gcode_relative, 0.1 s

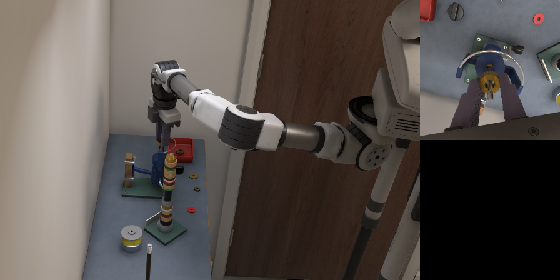R 785 -128 195, 0 0 -100, -65 76 0, 24. Camera 544 1287 1189, 6 -82 -56, -98 -14 10

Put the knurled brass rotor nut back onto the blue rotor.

G91 G1 X-0.1 Y0.0 Z-6.4 A0.0 B0.0 C0.0 S0.0
